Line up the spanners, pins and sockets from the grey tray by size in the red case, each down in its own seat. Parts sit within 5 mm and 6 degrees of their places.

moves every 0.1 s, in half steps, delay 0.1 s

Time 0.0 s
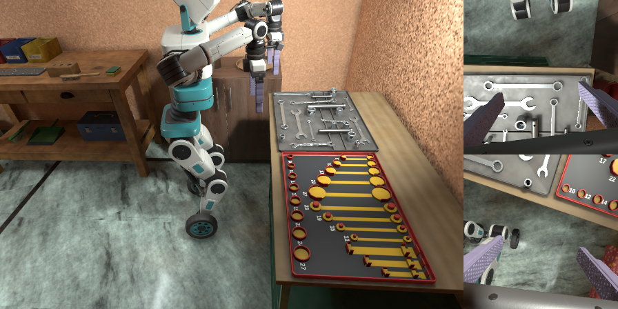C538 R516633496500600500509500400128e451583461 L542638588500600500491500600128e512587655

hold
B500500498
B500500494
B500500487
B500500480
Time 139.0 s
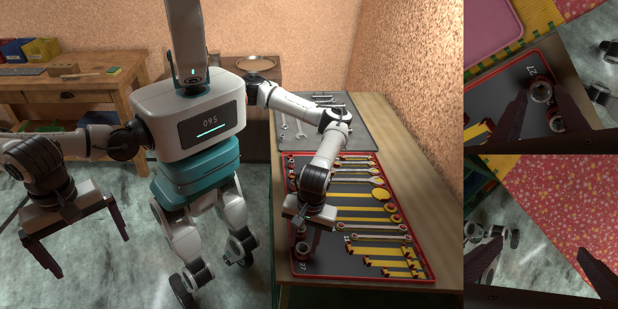C538 R418633338500600500420500440128e355584374 L542681371500600500409500542047e573622438

L525460570500480500500
L537474597500474500491
L541488613501470502500
L541498617503468501500
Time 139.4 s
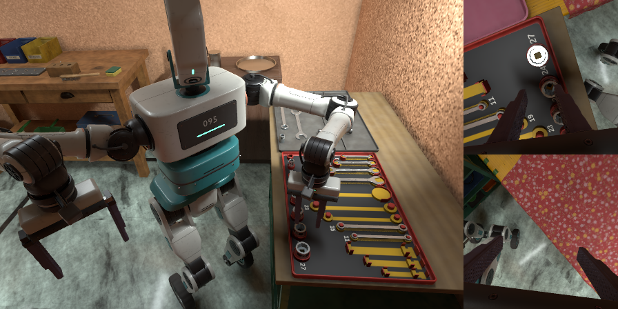C538 R418633338500600500420500440128e355584374 L546674385501600499404501529047e581619451

L539500618503468501500
L539502618503468501500
L542502619503468501500
L542502619503468501500
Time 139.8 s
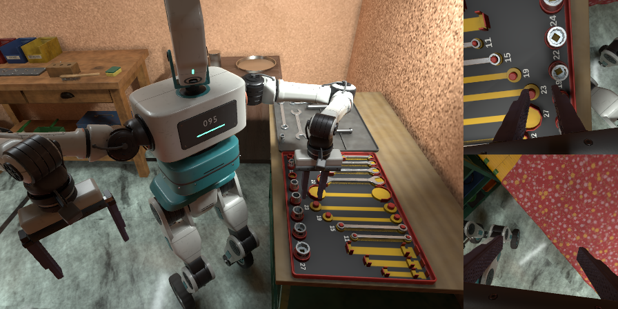C538 R418633338500600500420500440128e355584374 L556673413500600499400500503038e588620476

L542502619503470501500
L541500617502470499500
L541500617503468501500
L541500617503468501500
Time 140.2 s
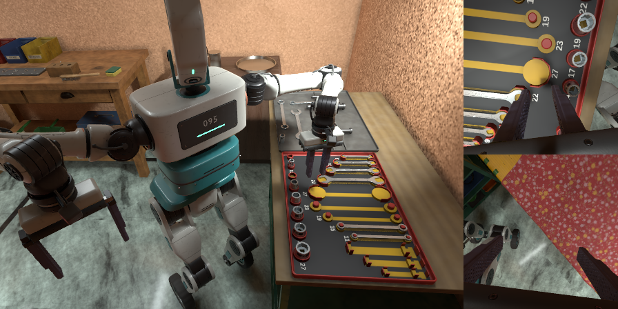C538 R418633338500600500420500440128e355584374 L565673439500600499402500479038e586617507

L541502617503468501500
L541500617500468500500
L541500617500470500500e398468611
L541500617502470499500e396476592
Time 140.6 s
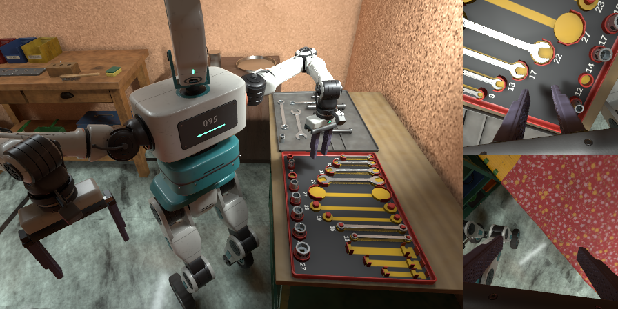C538 R418633338500600500420500440128e355584374 L574673465500600499410499456038e569610537

L543500617502468499500e400482571
L543500617502468499500e403486558
L542500615502468499500
L540500616502468499500
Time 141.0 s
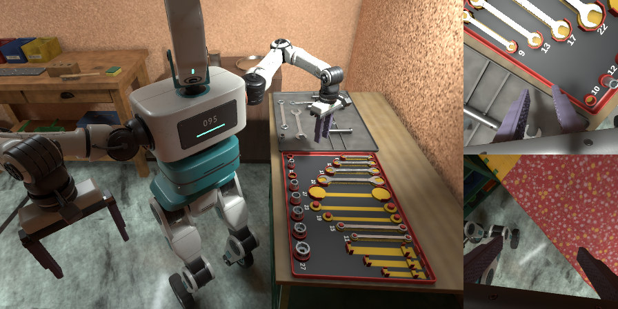C538 R418633338500600500420500440128e355584374 L582674491500600499423499436038e546605554

L541500617502468499500
L541498617502470499500e446500517
L541500617502470499500e461504511
L543500617502468499500e472498506
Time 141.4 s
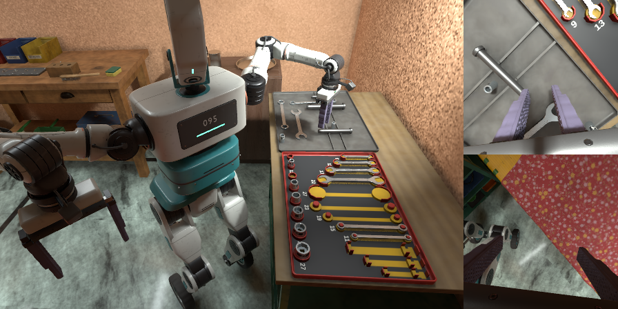C538 R418633338500600500420500440128e355584374 L591673516500600499440499420038e531604560

L542500615502468499500e484496503
L542498615502470499500e498502501
L543500617502470499500e506502499
L542502615502468499500e518502496
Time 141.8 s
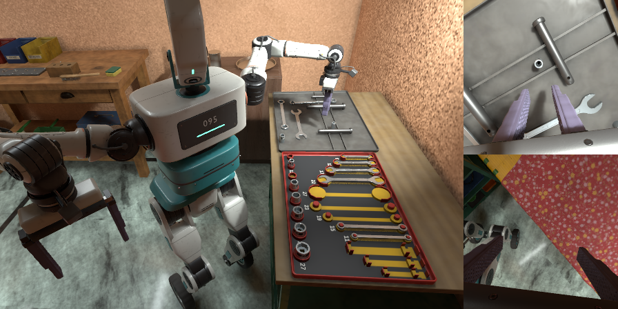C538 R418633338500600500420500440128e355584374 L600673542500600499461499408038e527604561

L542502615502468499500e530502493
L541506613502470499500e535508491
L539516603502472499500
L535528588502476499500
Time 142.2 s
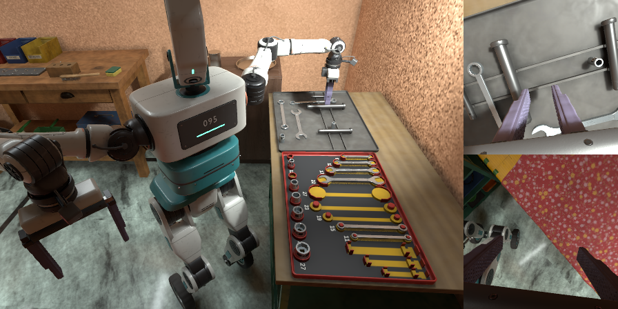C538 R418633338500600500420500440128e355584374 L608675567500600499483499401038e533605559

L524534555504484498500
L514532527504492498500
L508520508
hold
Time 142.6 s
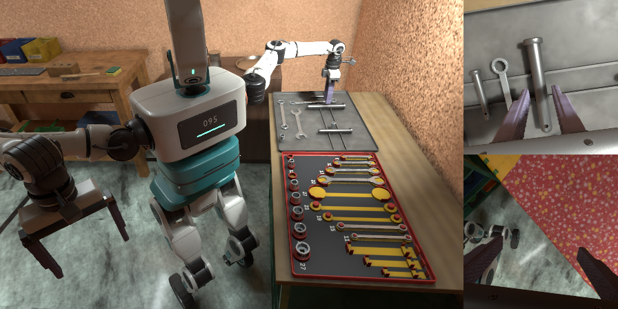C538 R418633338500600500420500440128e355584374 L612681578500600499494499400038e540608557

hold
hold
L500508500
L500518500
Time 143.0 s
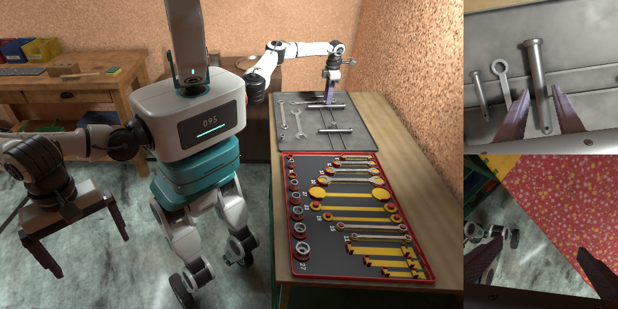C538 R418633338500600500420500440128e355584374 L612682578500600500494500400038e540608557

L502526499
L502530499
L500528500
L500522500
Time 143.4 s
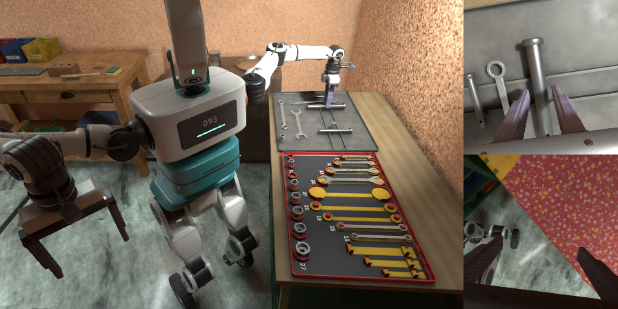C538 R418633338500600500420500440128e355584374 L612688578500600500494500400038e541610557

L500516500
L500510500500500500462
hold
hold
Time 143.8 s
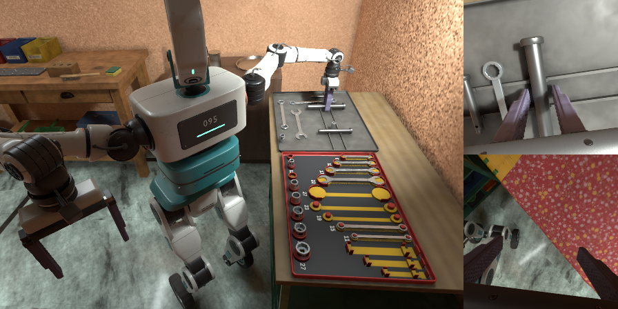C538 R418633338500600500420500440128e355584374 L612691578500600500494500400038e541611557

hold
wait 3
L500496500
L500490500
L500480500e496502502
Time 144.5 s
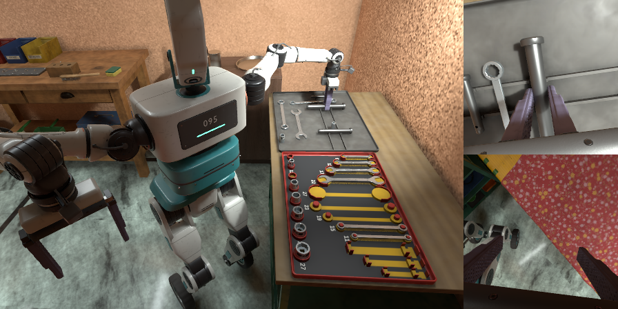C538 R418633338500600500420500440128e355584374 L612691578500600500494500400025e541611557

L499470498e496496502
L499454492e495484502
L498438481
L496434451
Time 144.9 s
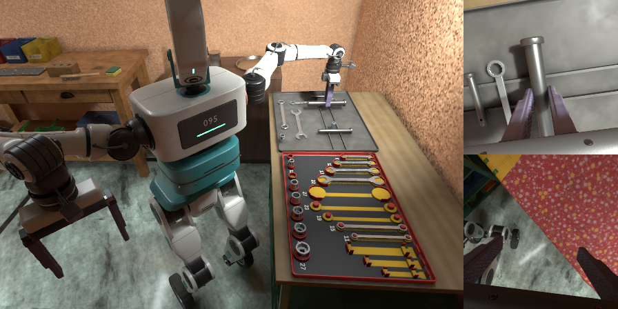C538 R418633338500600500420500440128e355583374 L612684577500600500494500400025e540610557

L494442417
L491460392
L492478383e490494502
L492490379
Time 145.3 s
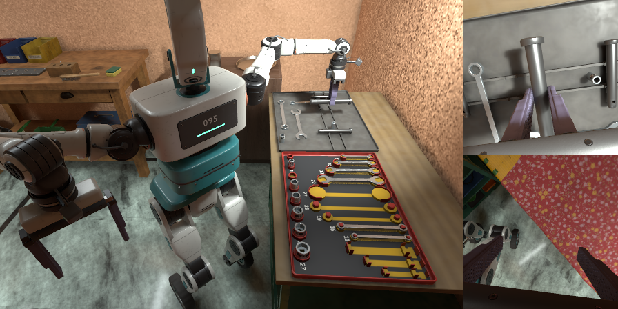C538 R418633338500600500420500440128e355583374 L611674558500600501494501400025e536604558

L492494379
L489496378498502501500
L489496378e528504490
L491496377e537508486
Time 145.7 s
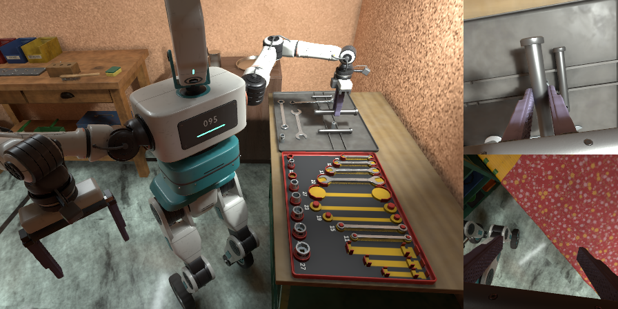C538 R418633338500600500420500440128e355584374 L610673535500600501493501400025e538603557

L494494378e548506479
L492494379e554508474
L490496380
L492496379
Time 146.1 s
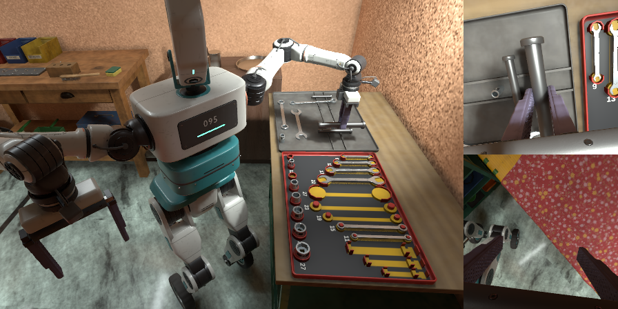C538 R418633338500600500420500440128e355584374 L608673505500600501493501400025e548604553

L492496379
L490494380
L491494381
L492494379
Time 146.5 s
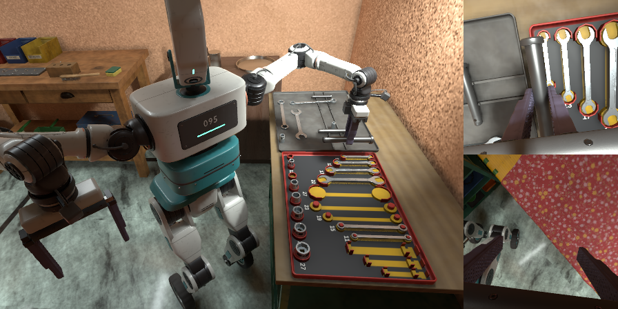C538 R418633338500600500420500440128e355584374 L607673479500600501493501400025e563607543

L492496379
L490496380
L490494380499502498500
L492494379e548520397
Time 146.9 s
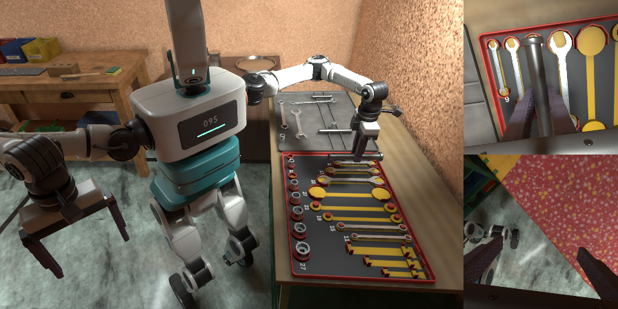C538 R418633338500600500420500440128e355584374 L605674452500600501493501400025e578614525

L490494380
L493494381
L491496381
L490494380
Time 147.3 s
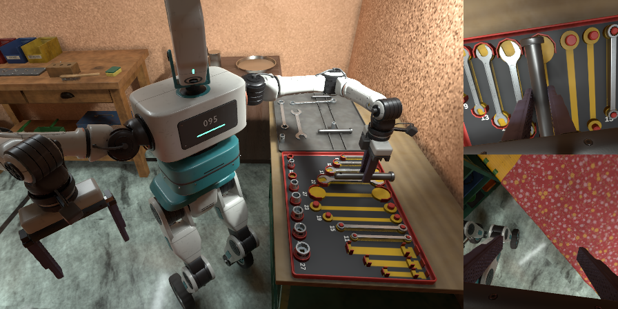C538 R418633338500600500420500440128e355584374 L604674426500600501492501400025e587618501

L490494380
L490494380
L492494379497502499500
L492498379
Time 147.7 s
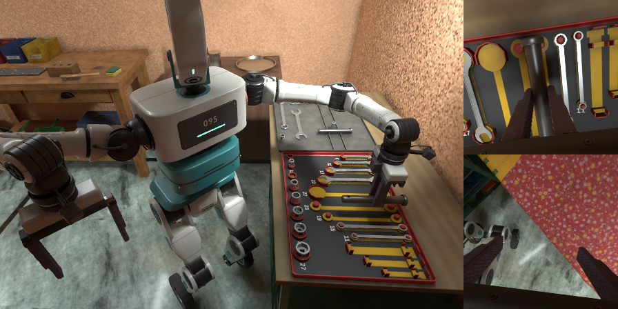C538 R418633338500600500420500440128e355584374 L602674400500600501492501400025e588620475

L492504383
L493518396
L495530415
L500534450
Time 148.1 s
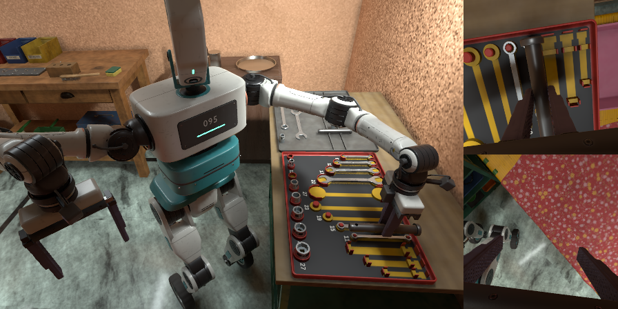C538 R418633338500600500420500440128e355584374 L600677375499600501492501400025e580619449

L502530479
L504516498
hold
hold
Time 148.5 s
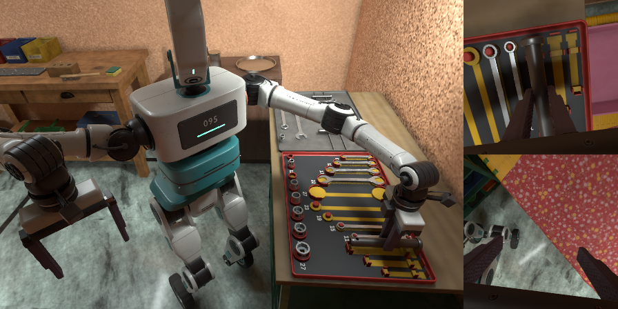C538 R418633338500600500420500440128e355584374 L600683371500600500492500400025e575621442

L500494500
L500496500
L500500500
L500506500
L501512502
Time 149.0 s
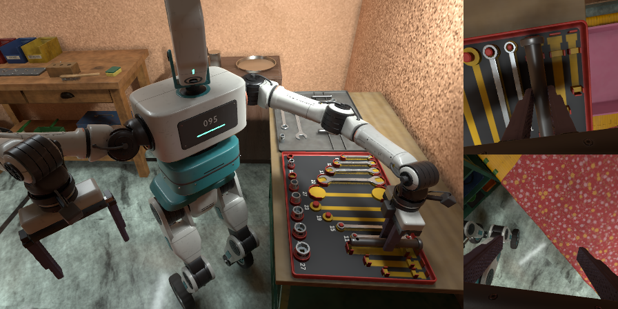C538 R418633338500600500420500440128e355584374 L600684371500600500492500400025e576621442

L501516502
L501514502
L500510500
L497504499
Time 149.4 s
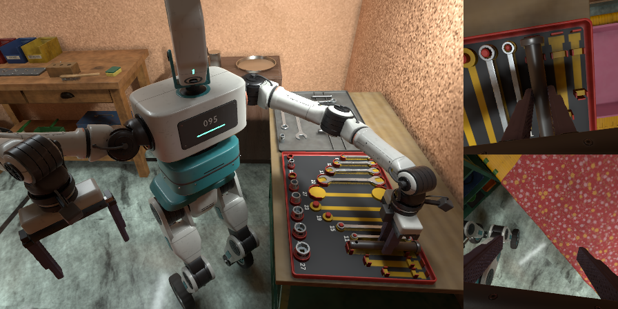C538 R418633338500600500420500440128e355584374 L601688371500600500492500400025e575623442

L498504501500500500510
L498500501500500500507
hold
hold
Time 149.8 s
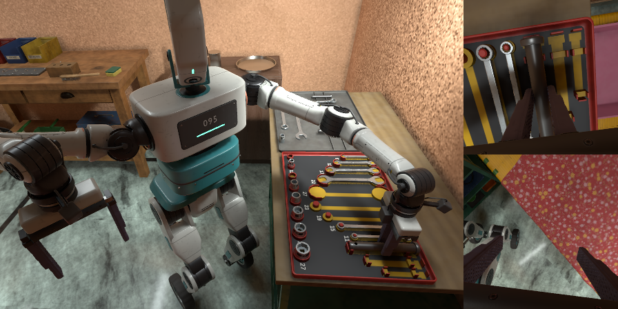C538 R418633338500600500420500440128e355584374 L601689371500600500492500400025e575623442

hold
L501494502
L501484502
L500468500
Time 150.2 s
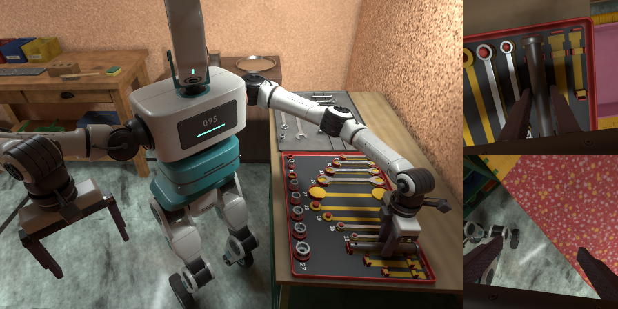C538 R418633338500600500420500440128e355584374 L600689371500600500491500400032e575623442

L501454502
L502446519
L503448542
L506460578499500498500
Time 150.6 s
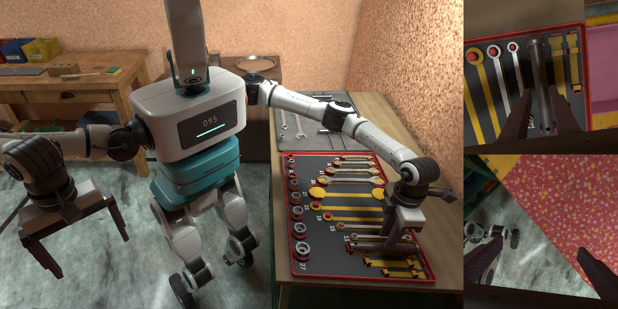C538 R418633338500600500420500440128e355584374 L601680373500600500492500400032e577619444

L506476607
L508490621501500497500
L507496624
L508502626502498499500
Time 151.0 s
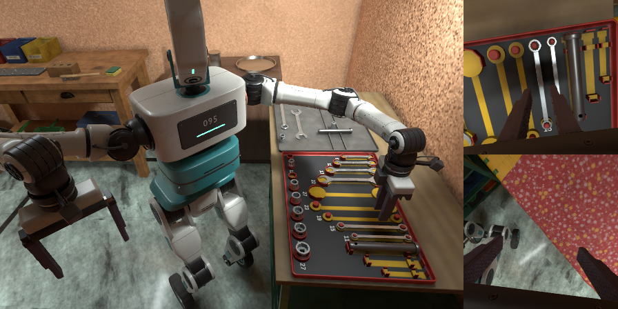C538 R418633338500600500420500440128e355584374 L602673390502600499492499400032e587619467

L508502626501498497500
L508502626
L508502626502500499500
L509500623502500499500
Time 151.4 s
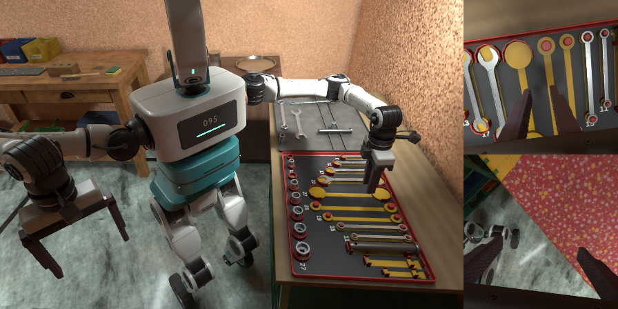C538 R418633338500600500420500440128e355584374 L603673417505600499492499400032e588619495

L507500624502500499500
L507502624501500497500
L510502625
L509500623501500497500
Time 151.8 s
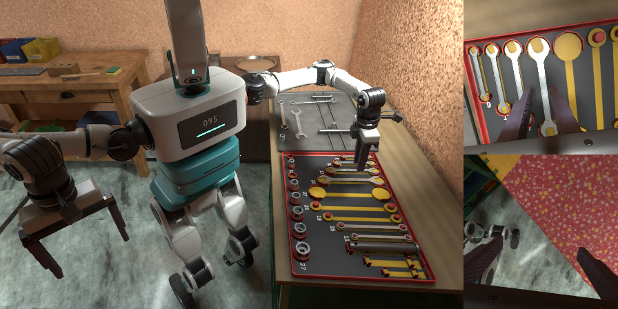C538 R418633338500600500420500440128e355584374 L605673448508600499492500400032e580615521

L509498623e430470593
L507500624501498497500e423476582
L509500623
L509500623501500497500
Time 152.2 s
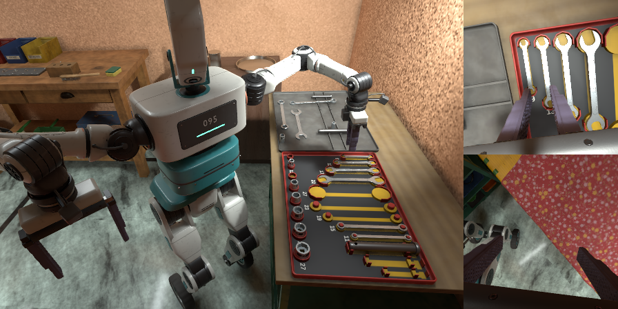C538 R418633338500600500420500440128e355584374 L606673475510600499493500400032e564608542

L509500623501500497500
L509502623501500497500e415488549
L508506621501500497500e421498539
L508516610501500497500
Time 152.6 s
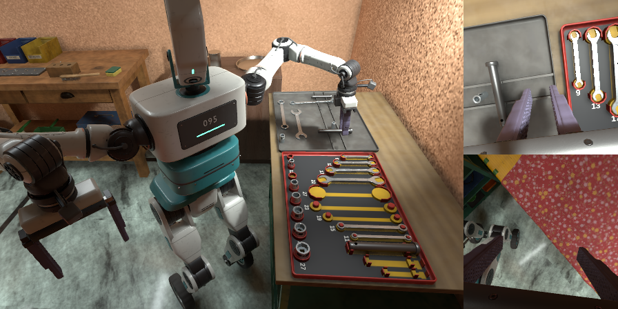C538 R418633338500600500420500440128e355584374 L608673499512599499493500400032e545604554

L507526593501498497500
L503530562
L503530531
L502520510
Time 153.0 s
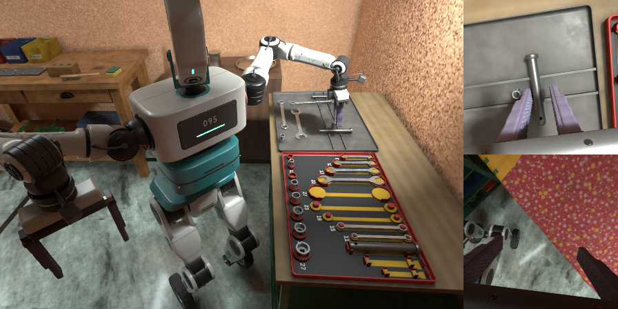C538 R418633338500600500420500440128e355584374 L609679522514599499494500400032e534604559

hold
hold
L500498500
L500500500
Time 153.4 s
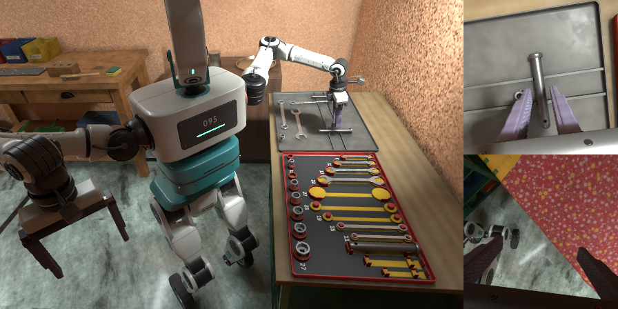C538 R418633338500600500420500440128e355584374 L609681523514599499494500400032e534604559

L500508500
L500518500
L500528500
L499532503e501514502
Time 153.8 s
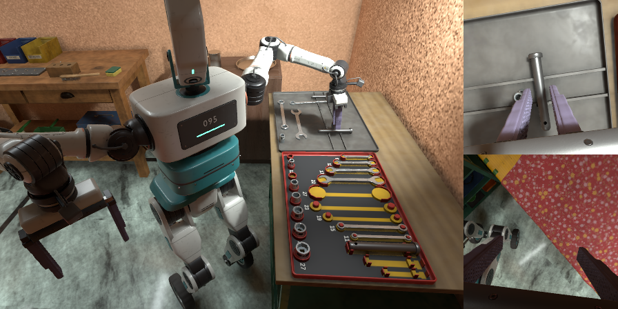C538 R418633338500600500420500440128e355584374 L609684523514599499494500400032e534604559

L500530500e501512502
L500524500
L500516500
L500510500500500500468
